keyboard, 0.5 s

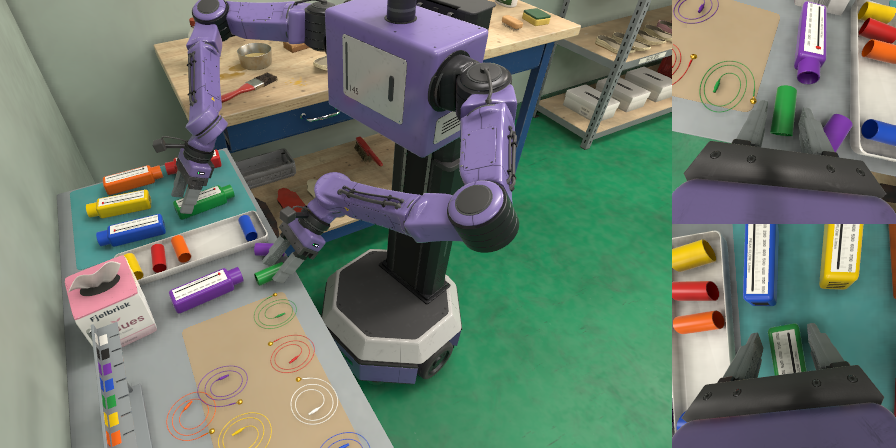R -404 735 876, -43 86 -26, -51 0 86, 64. L -153 755 663, -64 68 -36, -50 0 87, 46. Base. Camera 779, -2 69 73, 100 3 0

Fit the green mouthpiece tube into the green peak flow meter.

R> f3 L> f2 w1
